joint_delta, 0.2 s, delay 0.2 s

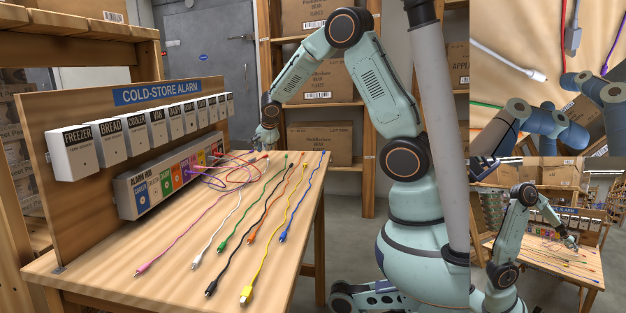R joints 22 6 114 -44 26 77, 453 -278 57, 28 -51 -81, 40 -71 59, 33, tips 0 29 103, 20 11 147, -20 11 147. Torso joints 81. Base. Camera 103 909 371, 37 -89 -26, -93 -36 -8

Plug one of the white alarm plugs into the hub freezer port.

R478554478409565709501t500500500i499499501m500500500 B500500500
